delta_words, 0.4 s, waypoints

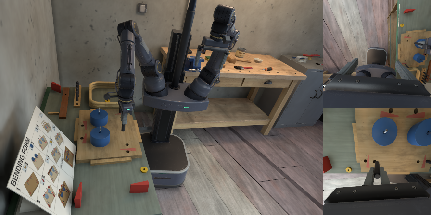R -84 675 882, 0 100 1, -36 -1 93, 17. L 281 342 955, 0 100 0, -100 0 -9, 110. Base. Camera 1601, 9 54 84, 99 -16 0

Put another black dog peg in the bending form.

R right 41 down 50 near 55 ccw 4 close 17 L right 0 tipaway 0 B500500500
